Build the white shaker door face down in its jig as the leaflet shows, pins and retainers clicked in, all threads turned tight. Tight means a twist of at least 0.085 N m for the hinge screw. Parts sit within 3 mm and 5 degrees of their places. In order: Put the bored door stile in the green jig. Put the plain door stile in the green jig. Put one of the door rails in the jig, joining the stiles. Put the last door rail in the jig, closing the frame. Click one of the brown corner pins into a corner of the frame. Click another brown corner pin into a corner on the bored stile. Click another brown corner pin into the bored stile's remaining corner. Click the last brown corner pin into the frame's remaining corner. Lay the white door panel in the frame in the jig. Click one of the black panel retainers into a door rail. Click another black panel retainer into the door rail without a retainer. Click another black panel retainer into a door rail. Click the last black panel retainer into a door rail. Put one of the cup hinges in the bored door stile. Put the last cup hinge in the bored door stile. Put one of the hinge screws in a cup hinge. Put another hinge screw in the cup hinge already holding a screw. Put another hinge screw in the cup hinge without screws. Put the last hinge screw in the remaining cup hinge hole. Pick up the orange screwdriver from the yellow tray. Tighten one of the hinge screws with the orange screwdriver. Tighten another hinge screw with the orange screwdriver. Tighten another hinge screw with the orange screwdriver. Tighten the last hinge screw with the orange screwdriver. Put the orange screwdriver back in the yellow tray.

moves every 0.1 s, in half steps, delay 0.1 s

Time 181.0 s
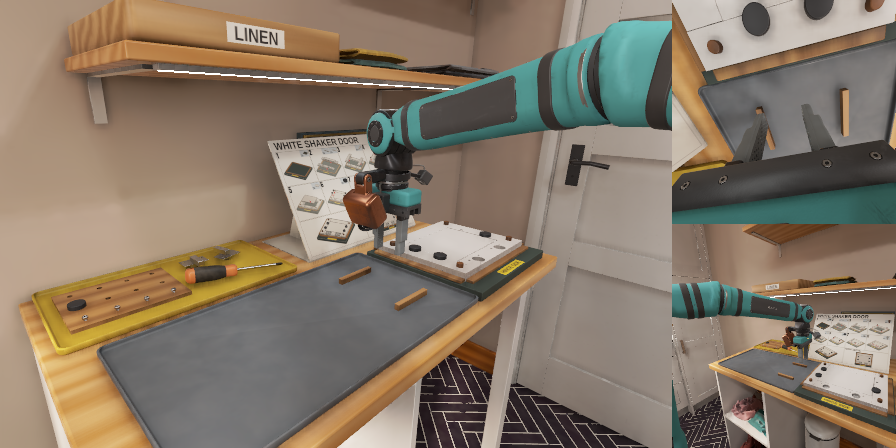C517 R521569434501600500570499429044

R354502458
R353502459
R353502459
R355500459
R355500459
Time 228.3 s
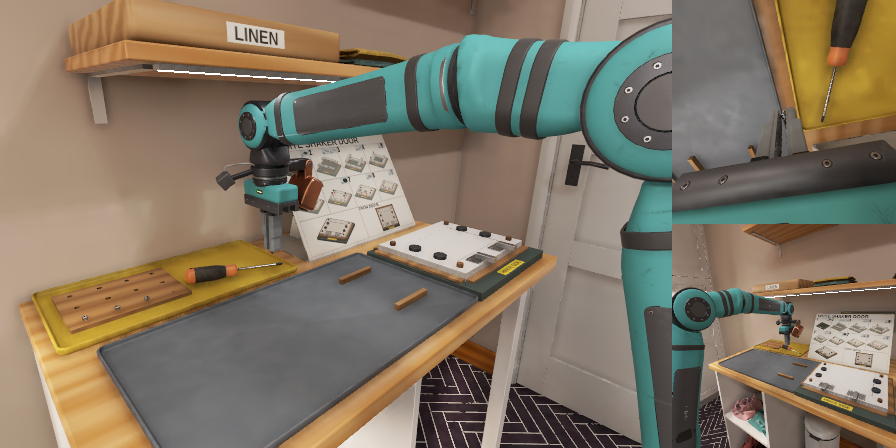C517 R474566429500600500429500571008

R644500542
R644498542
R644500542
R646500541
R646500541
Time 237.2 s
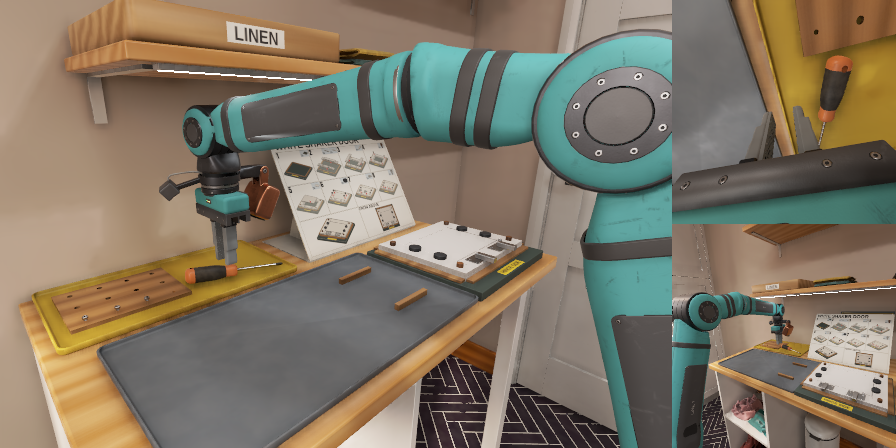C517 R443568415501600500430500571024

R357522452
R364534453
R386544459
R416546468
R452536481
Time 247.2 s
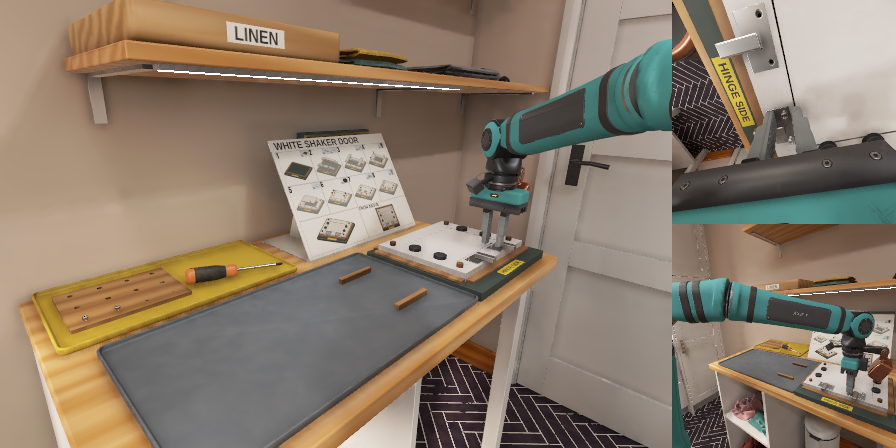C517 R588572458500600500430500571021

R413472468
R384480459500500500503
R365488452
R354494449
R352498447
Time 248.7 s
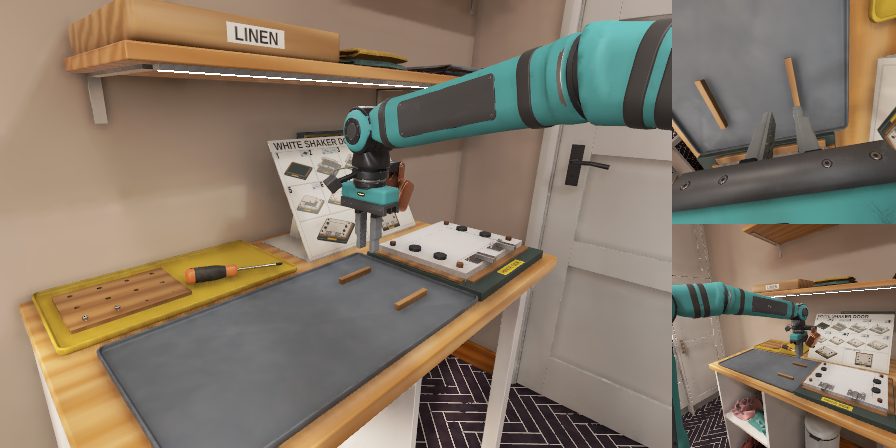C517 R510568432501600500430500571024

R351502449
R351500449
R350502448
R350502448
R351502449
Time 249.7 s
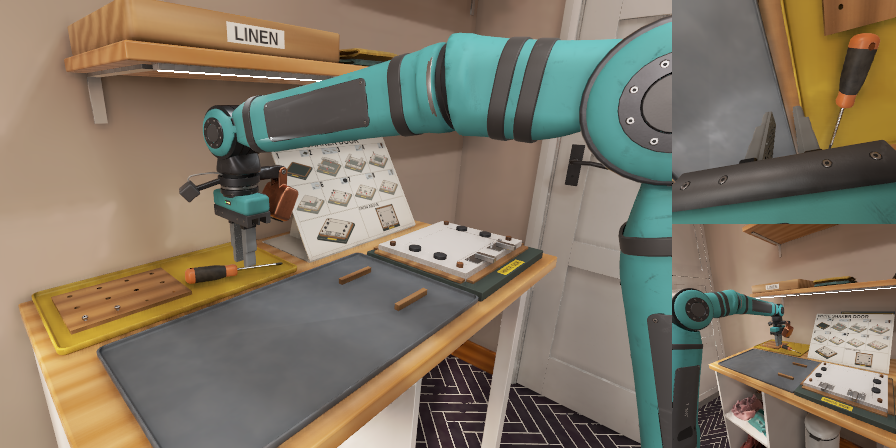C517 R452568412501600500430500571024

R352502448
R352504448
R354510449
R357520449
R364534450
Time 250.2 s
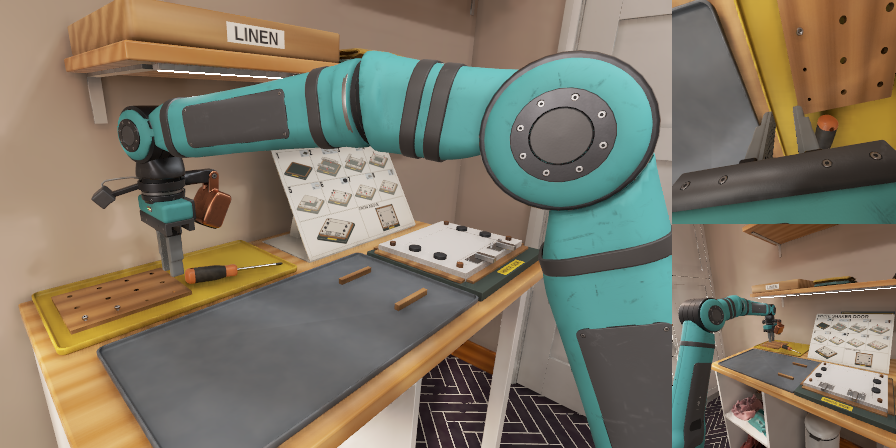C517 R423569403501600500430500571024

R387544459
R415548470
R450536482
hold
hold
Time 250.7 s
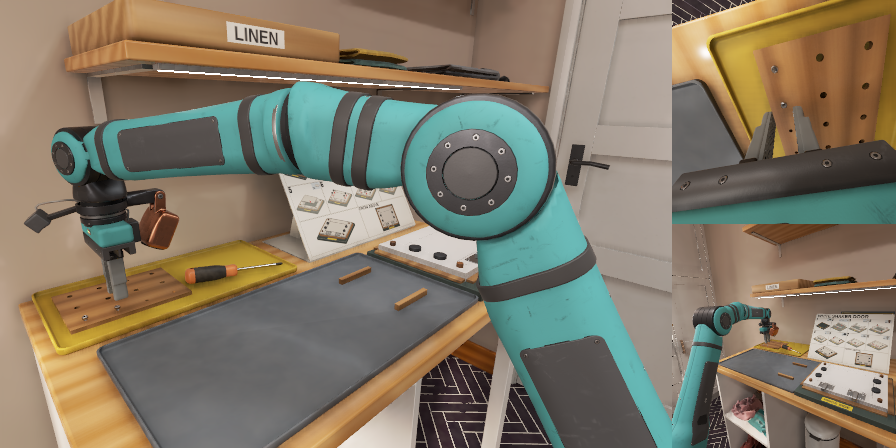C517 R407577397500600500430500571024

hold
R501500499
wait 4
R504498499
hold
hold
R501510499
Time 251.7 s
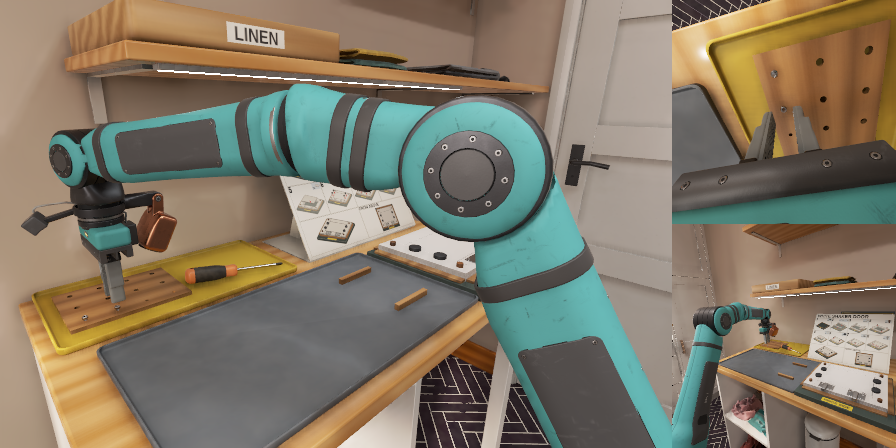C517 R407577397500600500430500571024

R501520499
R501530499
R503532497
R504524499
hold
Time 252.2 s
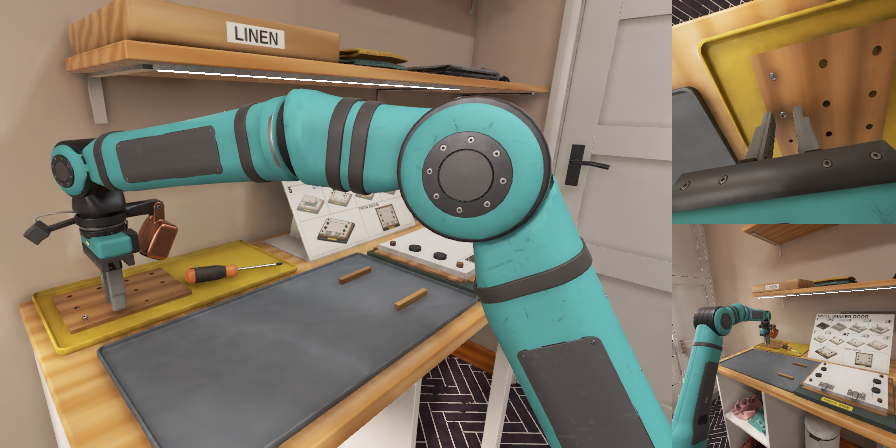C517 R407582397500600500430500571024

hold
hold
R501500499500500500476
hold
hold
hold
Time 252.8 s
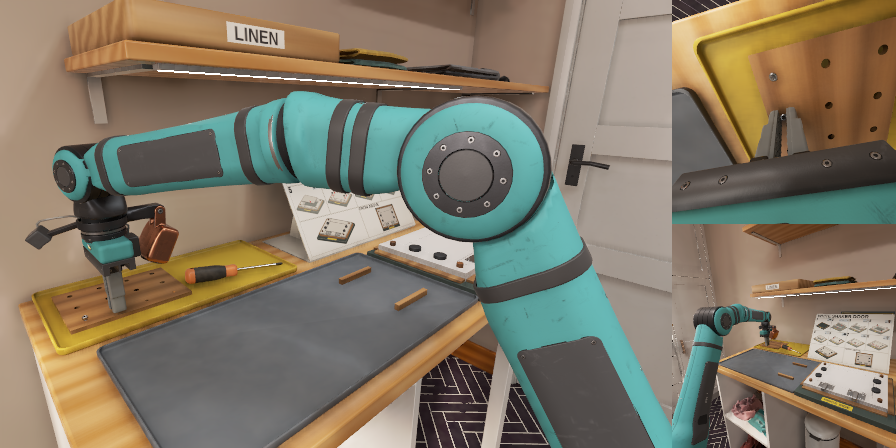C517 R407582397500600500430500571008

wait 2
R501488499
R504474499
R520456503
R541444510
R575436521
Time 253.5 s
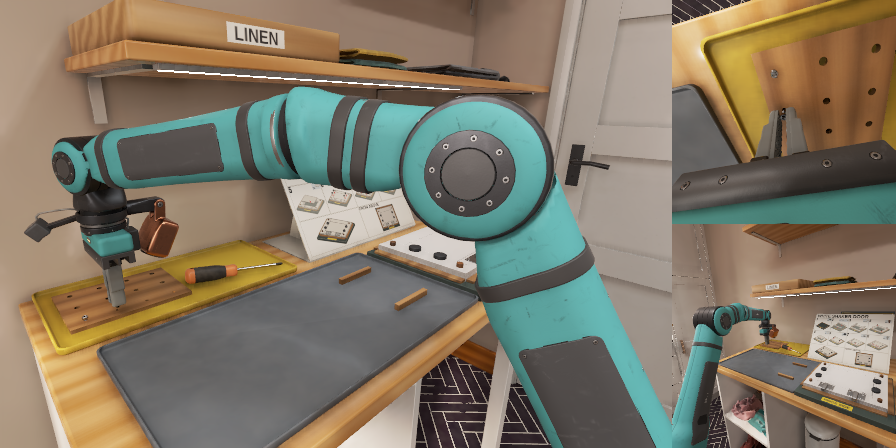C517 R409577397500600500430500571008

R603432529
R628440536
R640454540
R647472541
R652484543
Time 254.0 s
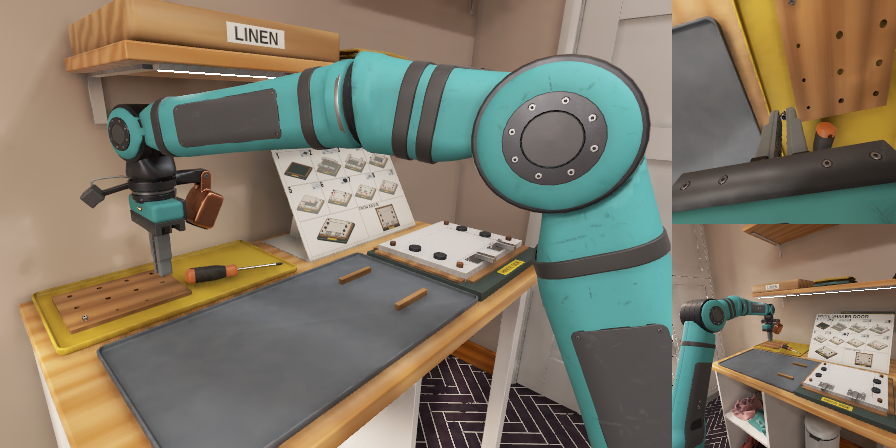C517 R431567404500600500430500571008

R654492543
R652498543
R652500543
R652500543
R654498543
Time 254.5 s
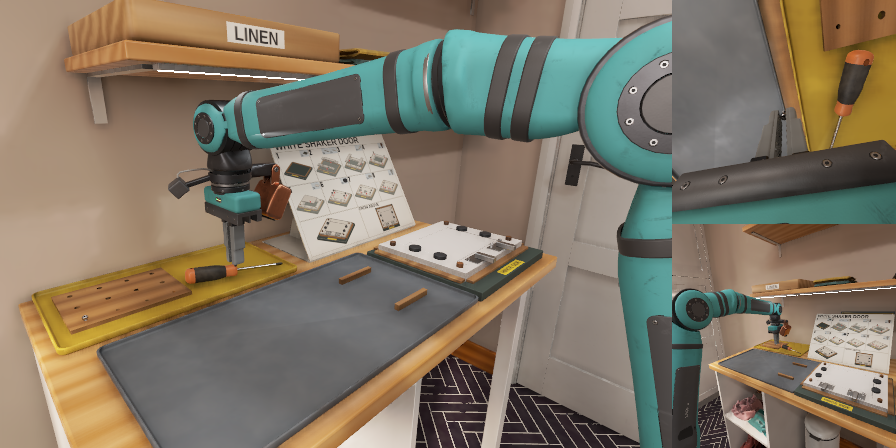C517 R460566413500600500430500571008

R654498543
R653500544
R652500543
R652500543
R652500543
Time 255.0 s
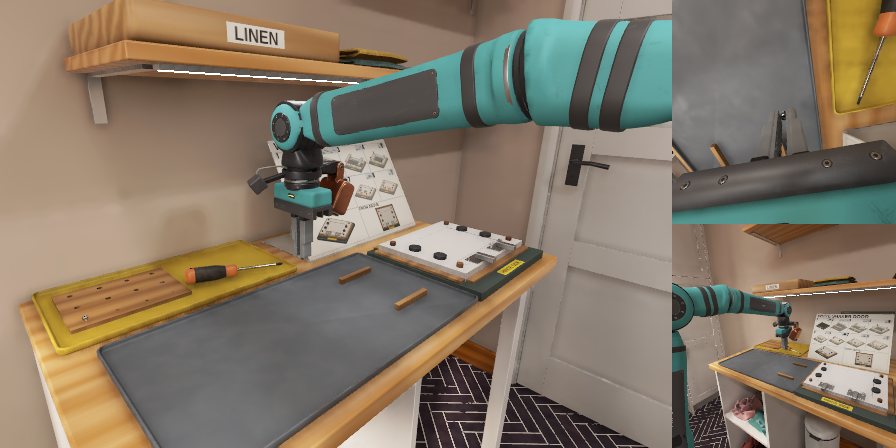C517 R489566422500600500430500571008

R653498544
R653500544
R653500544
R652500543
R652500543
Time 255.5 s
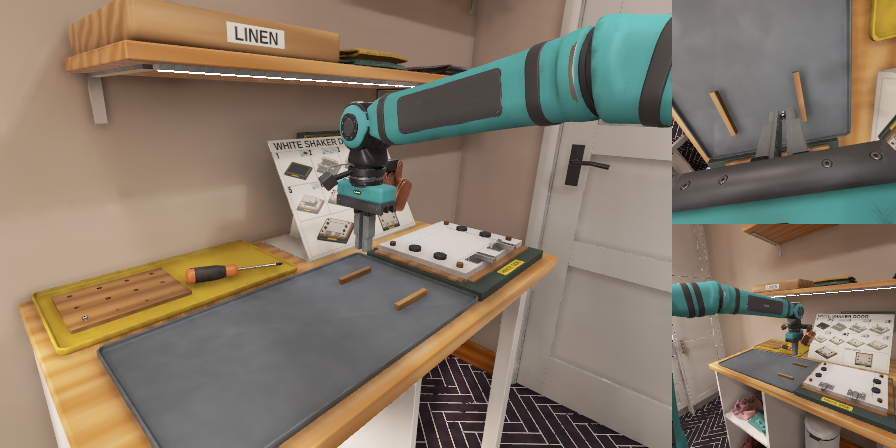C517 R519566430499600500430500571008

R652500543
R652500543
R652500543
R653500544
R653502544
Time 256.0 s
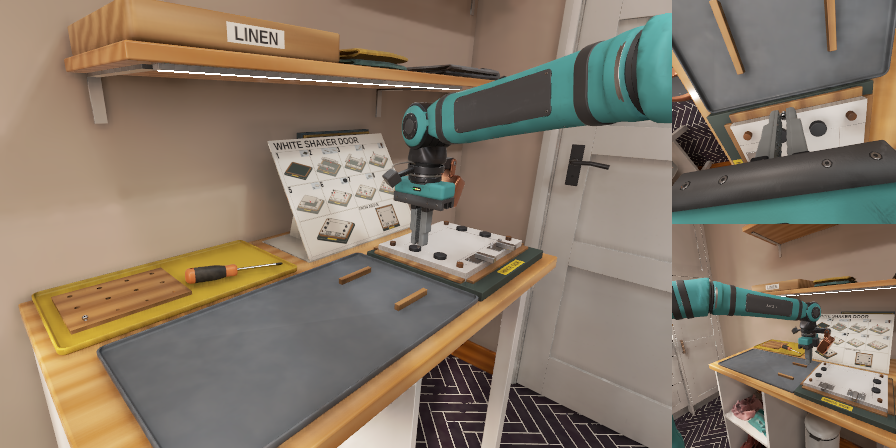C517 R548566439499600500430500571008

R650508544
R646516543
R625526536
R596530528
R560526516
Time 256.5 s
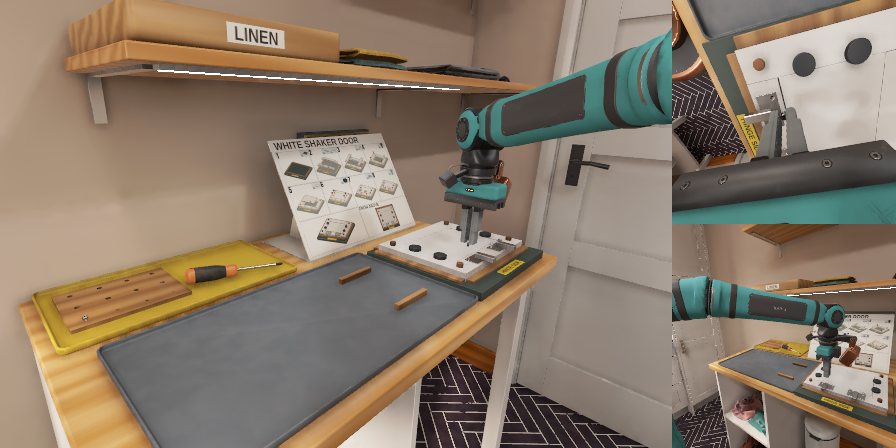C517 R574569446499600500430500571008

hold
hold
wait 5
R499502499
hold
hold
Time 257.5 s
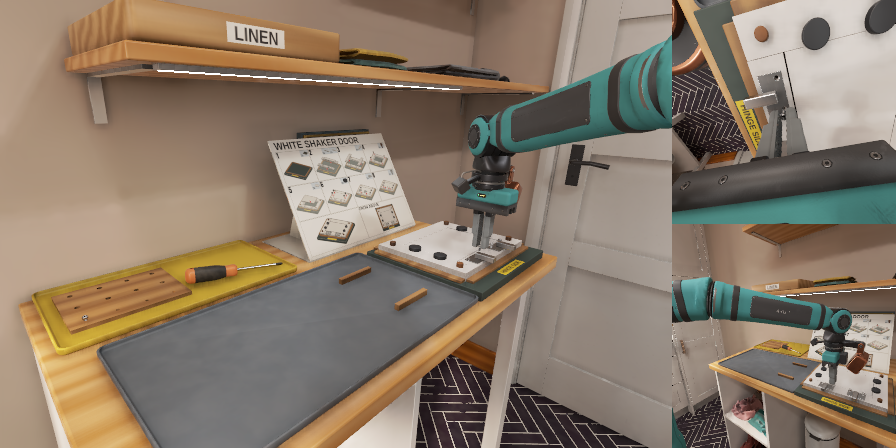C517 R578571448500600500430500571008

R500506500
R500510500
R500516500
R499516499
R500516497
R500512497
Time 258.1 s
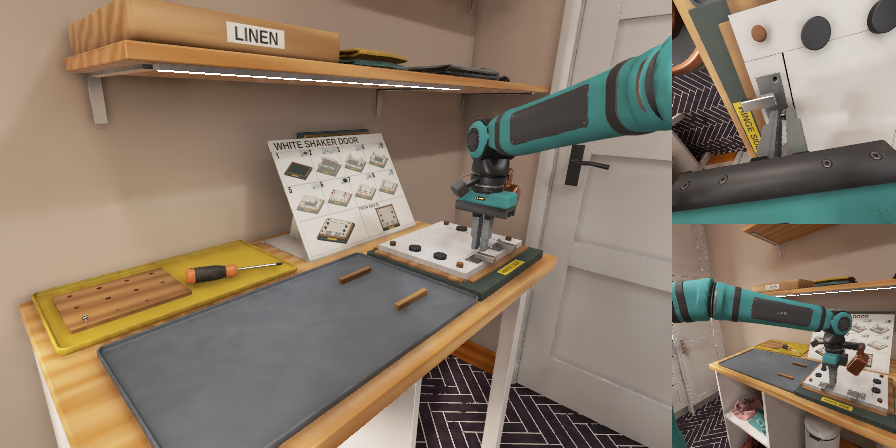C517 R578573448500600500430500571008

hold
hold
hold
R501504499500500500513
hold
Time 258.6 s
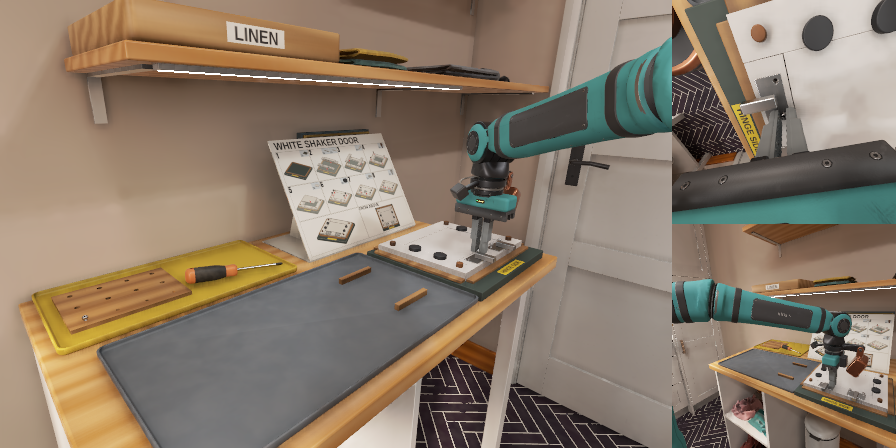C517 R578574448500600500430500571020

hold
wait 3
R499490499
R496478496
R477468492
R453466482
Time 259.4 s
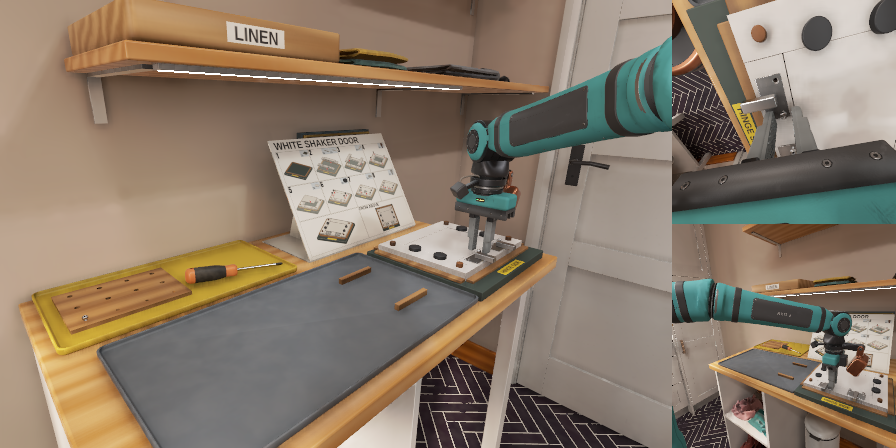C517 R577572447500600500430500571021

R416472471
R386480462500500500503
R367488453
R358494450
R354498449
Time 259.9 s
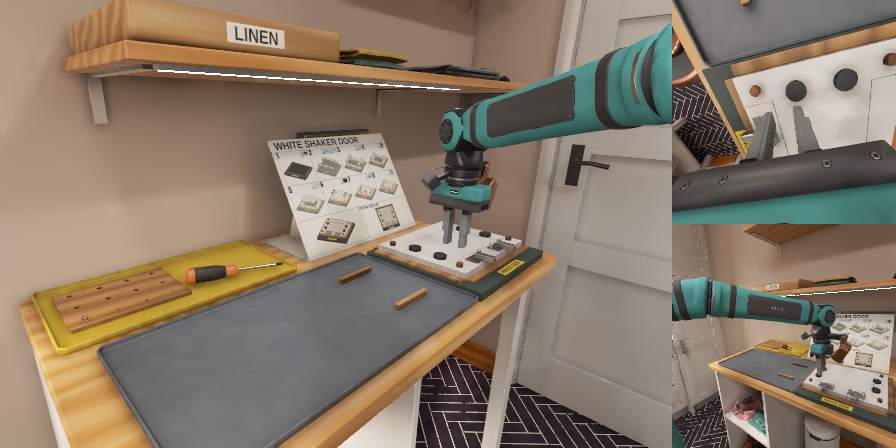C517 R557568441501600500430501571024

R354498449
R352500451
R351500449
R351500449
R352500448
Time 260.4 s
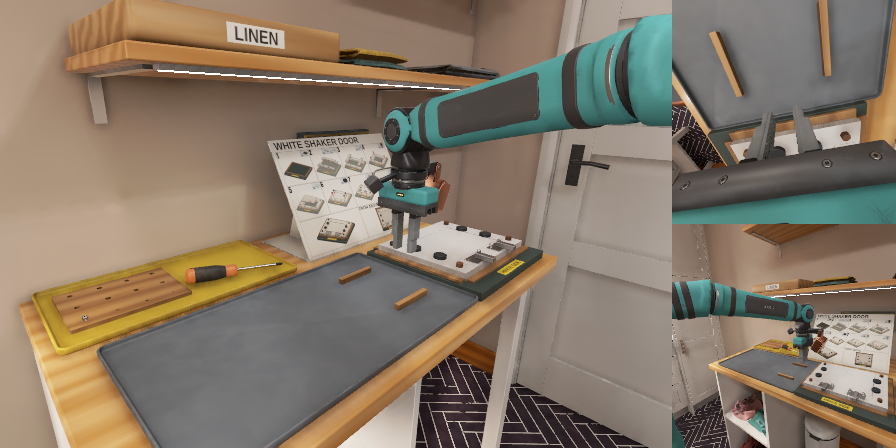C517 R528568432501600500430501571024

R354502449
R354502449
R352500451
R351502449
R351502449
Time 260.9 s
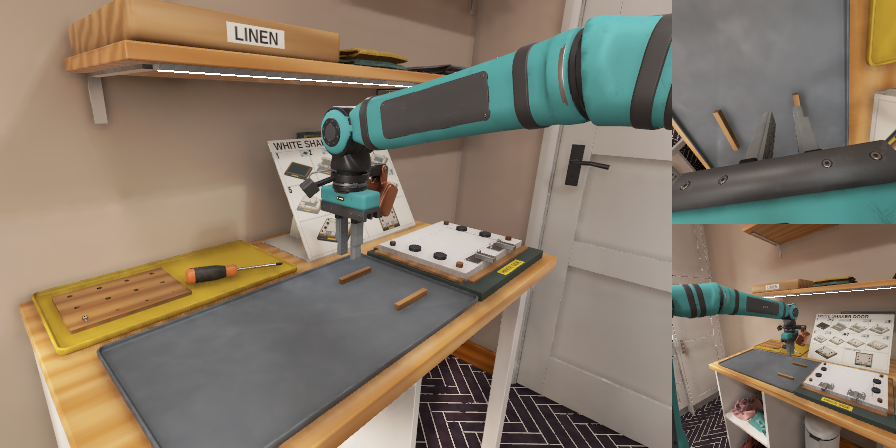C517 R500568422501600500430501571024

R354502449
R352502451
R354500449
R352500451
R354500449
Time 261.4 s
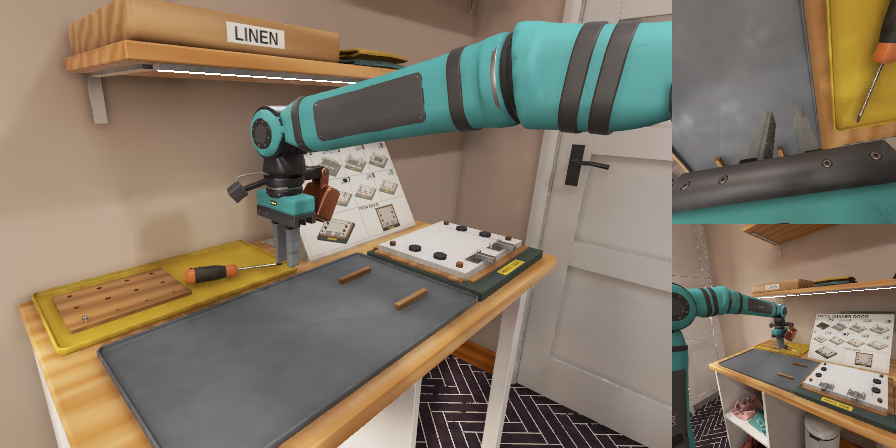C517 R471568413501600500430500571024

R354500449
R354502449
R354502449
R354502449
R355500451
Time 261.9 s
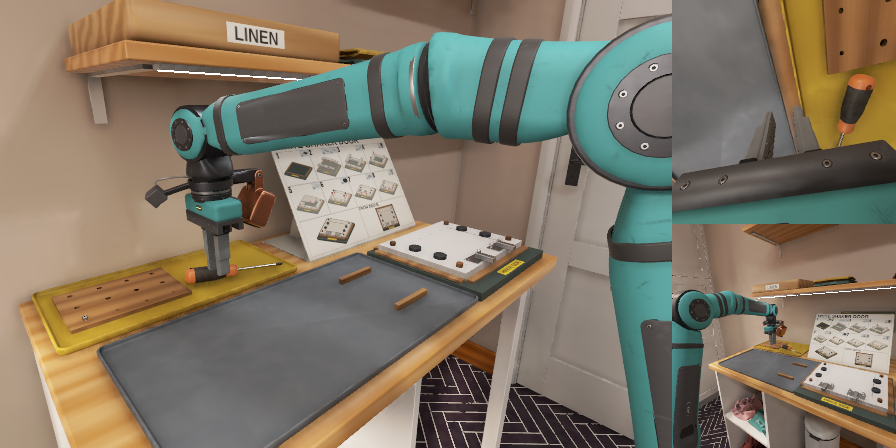C517 R443568403501600500430500571024

R355500451
R355504451
R355510451
R358522451
R365534452
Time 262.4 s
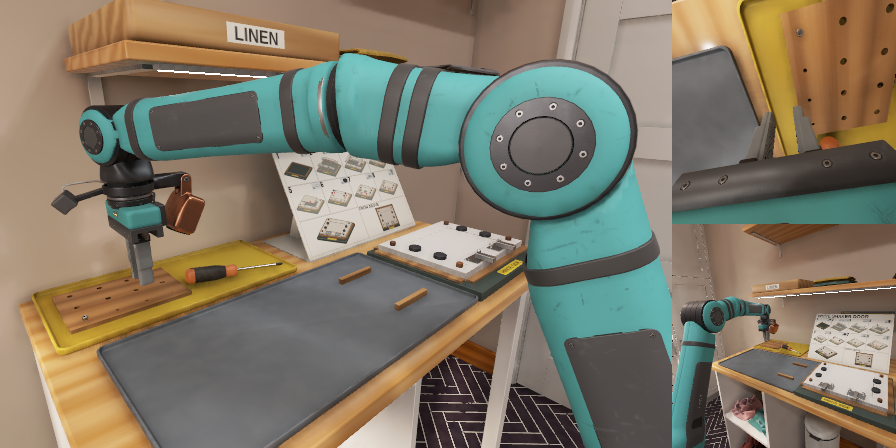C517 R414569394501600500430500571024

R389544459
R418548470
R450536482
hold
hold
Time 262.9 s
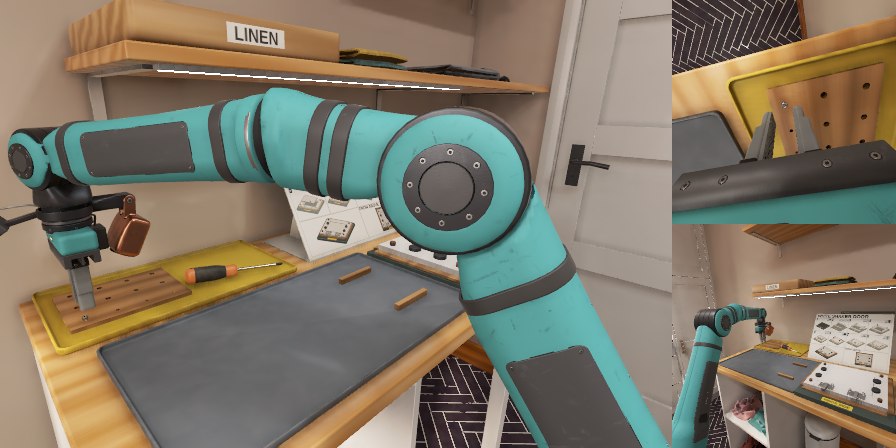C517 R398577389501600500430501571024

R500500497
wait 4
R504498499
hold
hold
R504510499
R503520497
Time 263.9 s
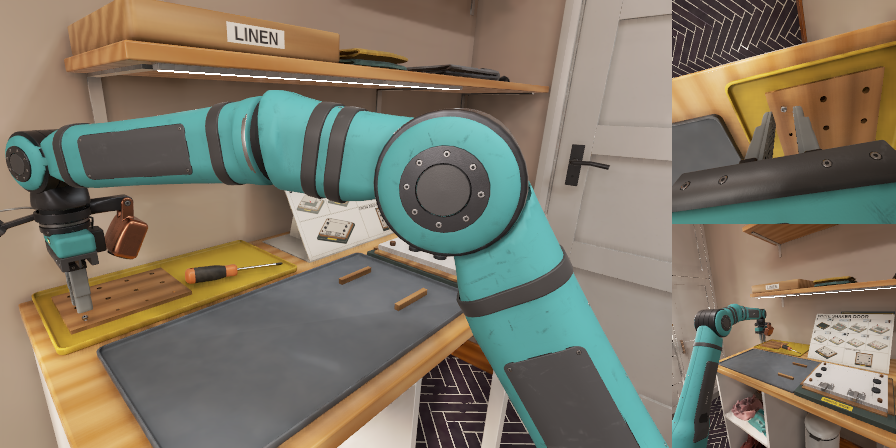C517 R398577388500600500430500571024

R503530497
R501532499
R501524499501498501500
hold
hold
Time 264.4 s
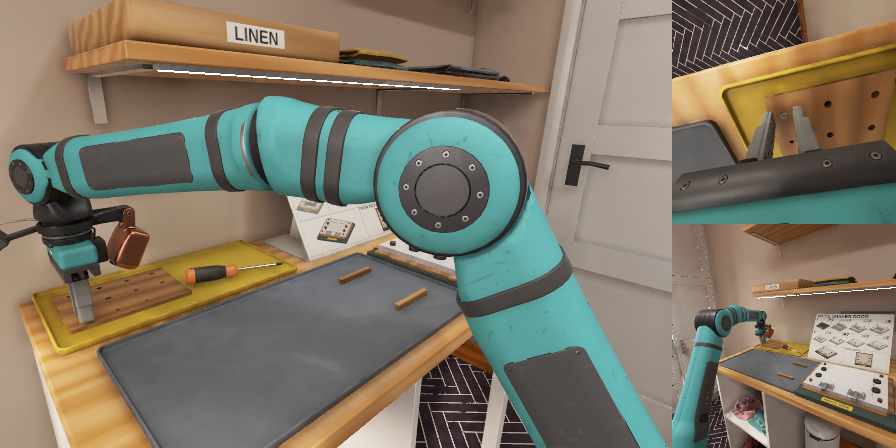C517 R398582388500600500430500571024

R504500499500500500500
hold
R504500499500500500476
R501500499
hold
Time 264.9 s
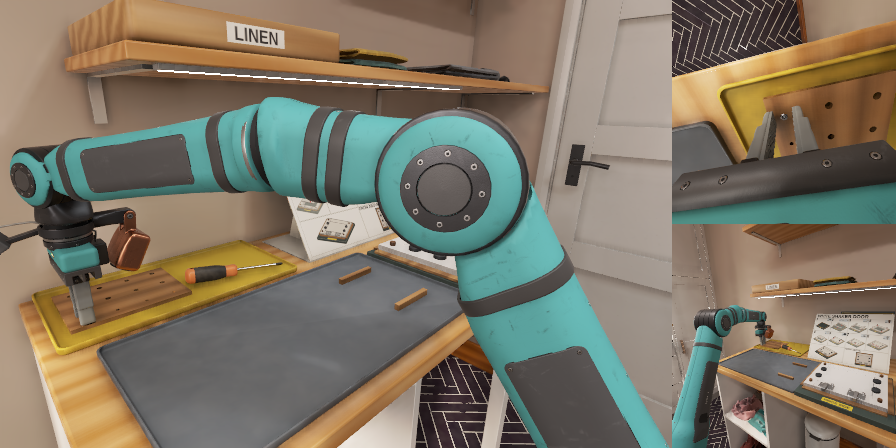C517 R398582388500600500430500571008

hold
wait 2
R501488499
R506476500
R521456504
R542442511
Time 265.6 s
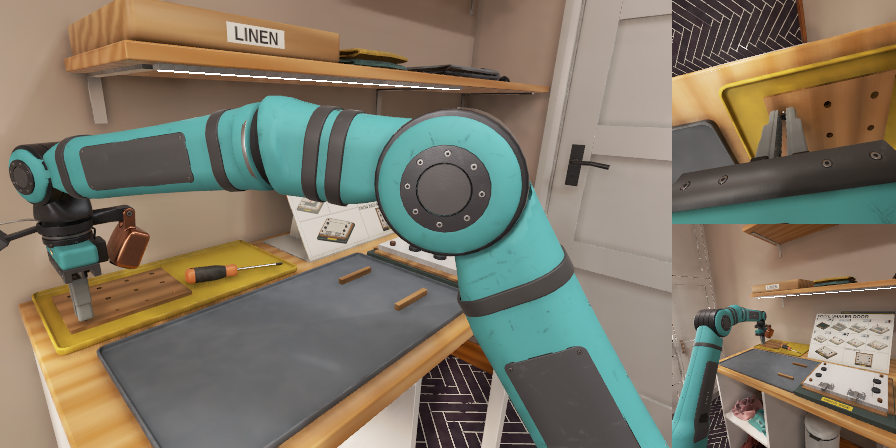C517 R399580389500600500429500571008

R575432521
R603432530
R627440537
R642454539
R650472542
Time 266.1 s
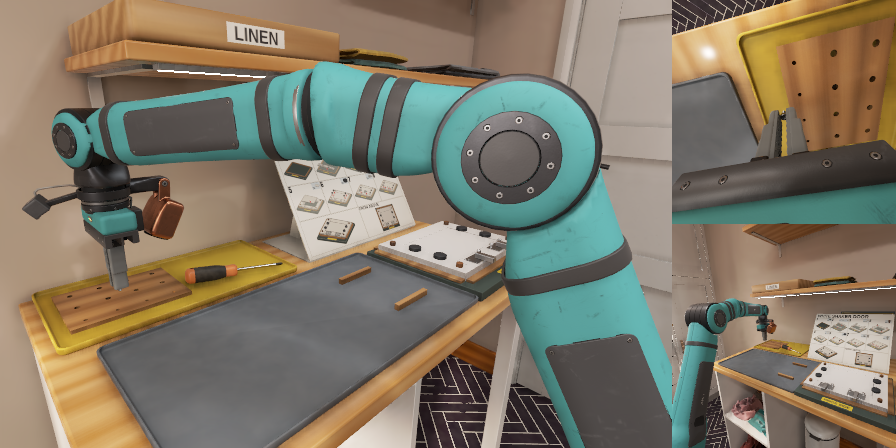C517 R417568394499600500429499571008

R653486542
R654494544
R654498544
R653498545
R653498545
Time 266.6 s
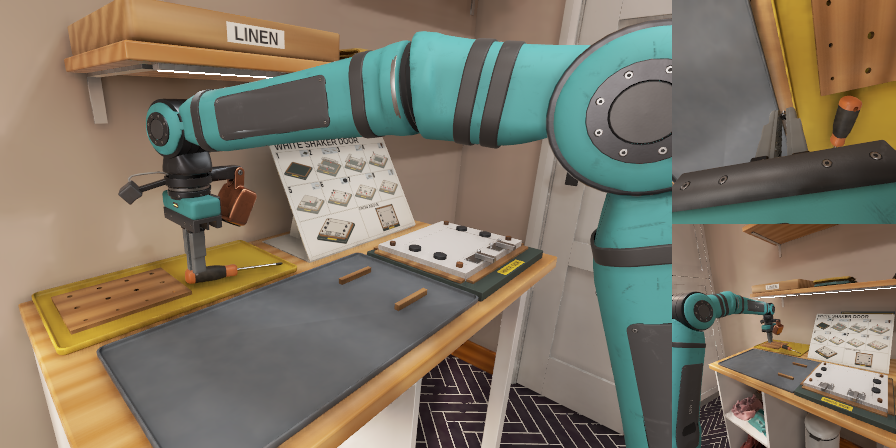C517 R446566403499600500429499571008

R654498544
R653500542
R653500542
R653500542
R654500544
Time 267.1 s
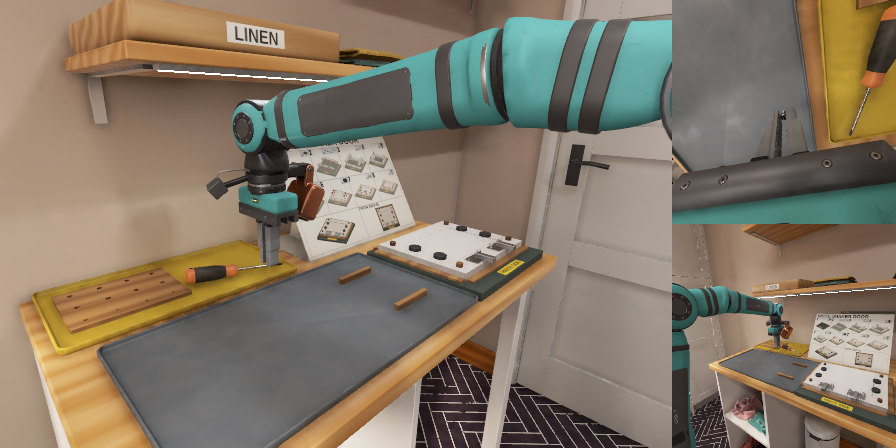C517 R476566412499600500429499571008

R654500544
R653500545
R653500545
R653500545
R653500542
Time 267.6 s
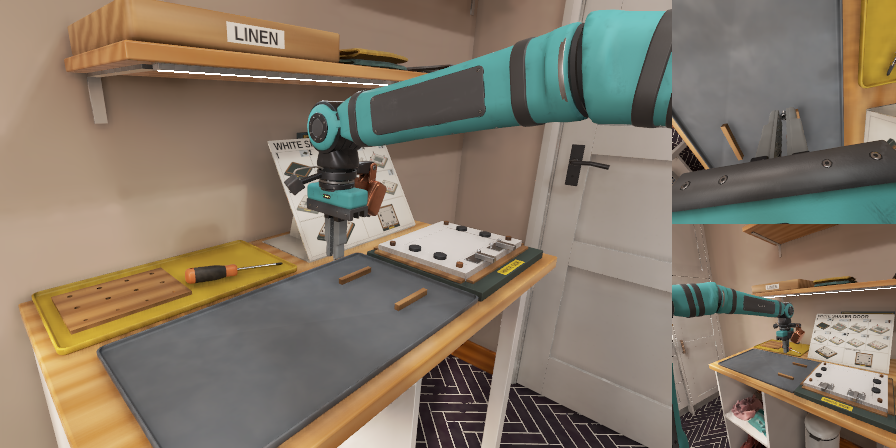C517 R505566421499600500429499571008

R651498544
R651498544
R653500545
R653500545
R653500545
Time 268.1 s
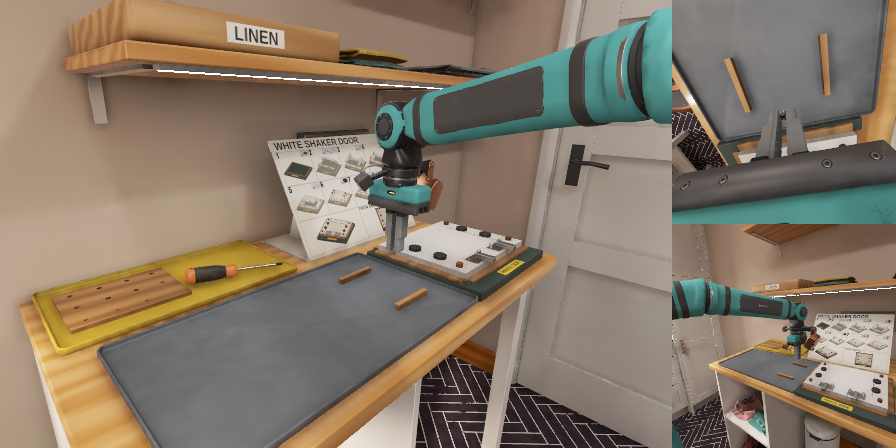C517 R534566429499600500429499571008

R653502545
R653508545
R647516542
R626526535
R596530528
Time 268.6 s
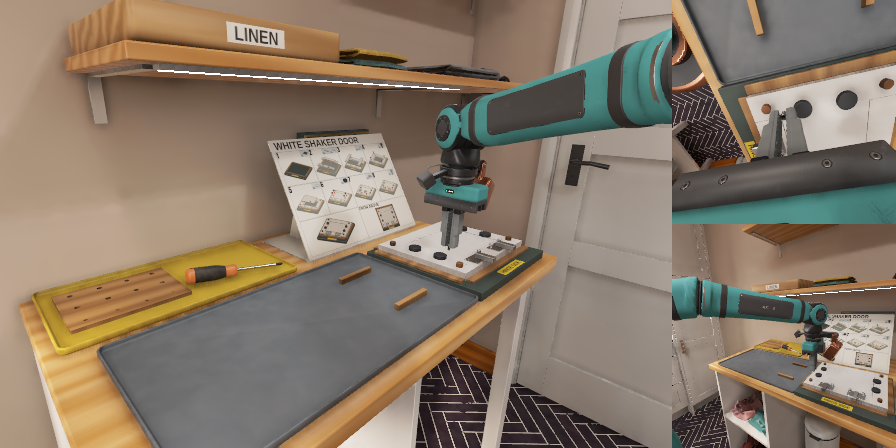C517 R563568438499600500429499571008

R561526518
hold
hold
hold
hold
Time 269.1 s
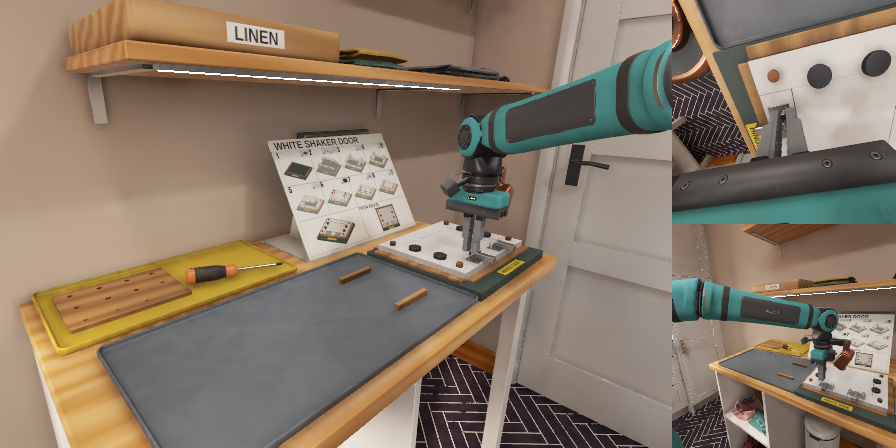C517 R570571440500600500429500571008

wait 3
R499502499
hold
hold
R500506500
R500510500
R500516500
R501516499500502500500
R501516499
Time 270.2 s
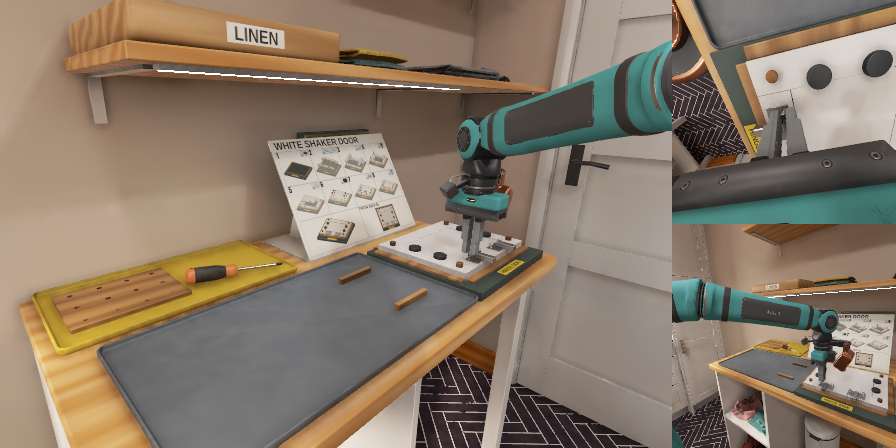C517 R570573441500600500429500571008

R501512499
hold
hold
hold
R500504497500500500513
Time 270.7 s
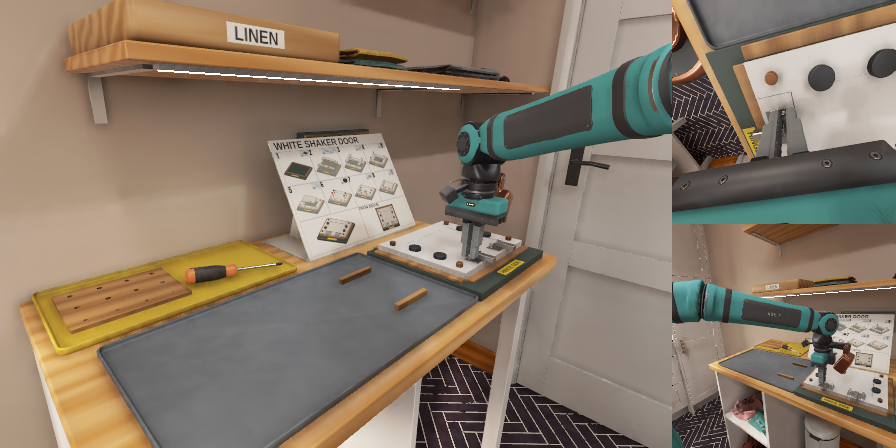C517 R570574440500600500430500571008

hold
hold
hold
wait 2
R500490500
R496478499500498500500
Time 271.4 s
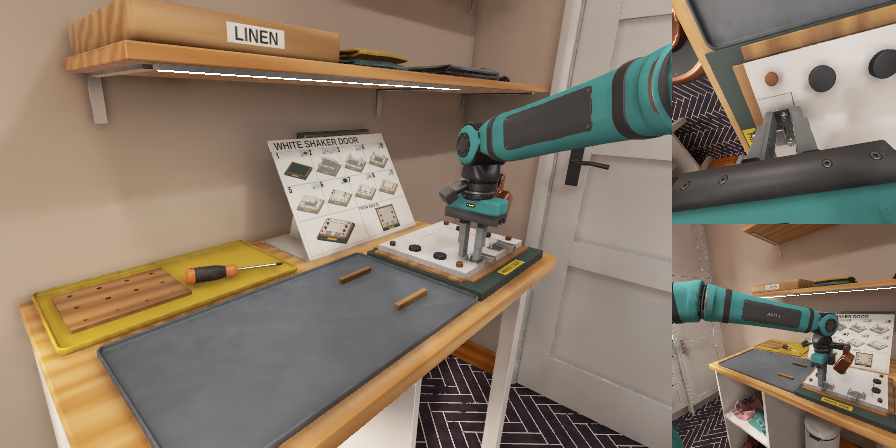C517 R570574440500600500430500571021

R477468497500494500500
R453466493500486500500
R429474492500470500500
R410482490500450500531
R396490489500432500500
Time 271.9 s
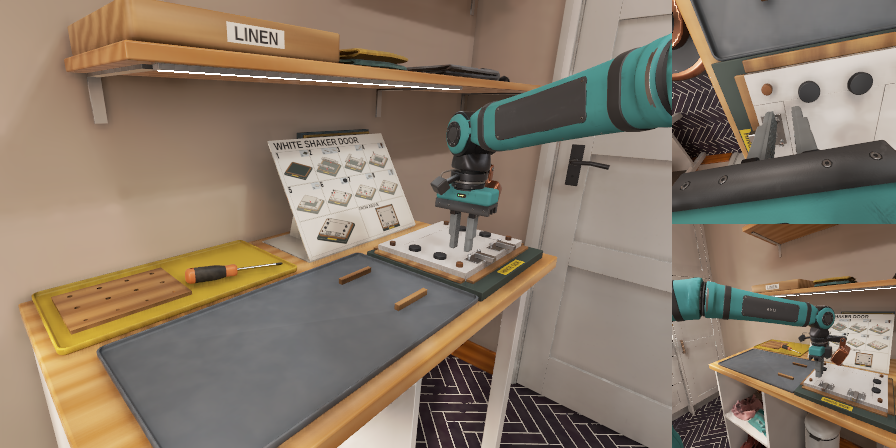C517 R561569440500600500421500562031

R385494489500420500500
R371498488501414502500
R361498486501412502500
R354498484501412502500
R353500485500412502500
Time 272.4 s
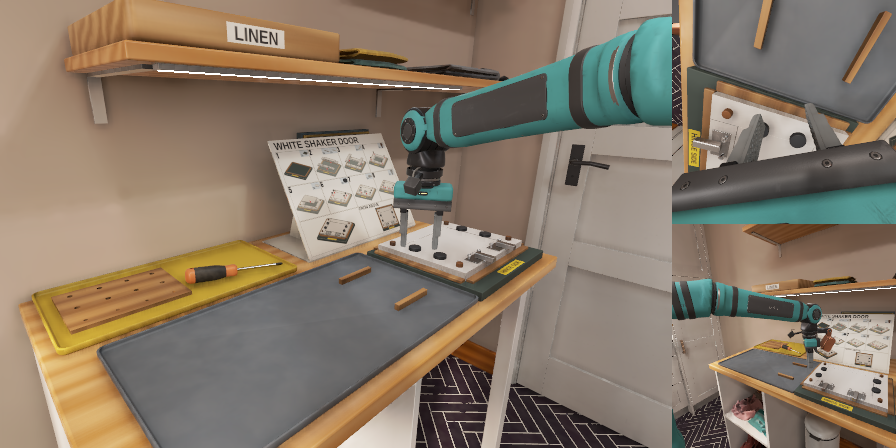C517 R537568438500600500401500511052

R351502484498412502500
R350500484500412502500
R351502485500412502500
R351500485500410502500
R351502486499410502500
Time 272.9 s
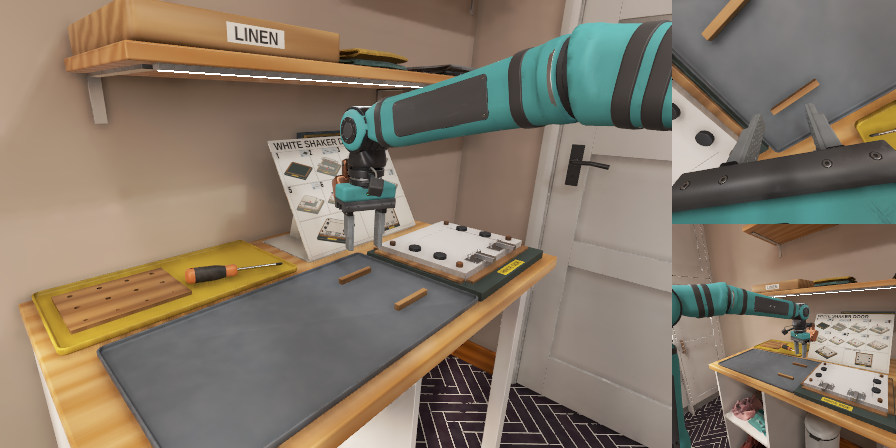C517 R508568435500600500412500453052

R351502487499410502500
R351500486499412502500
R351500487499412501500
R351500485500412500500
R351502484501412502500
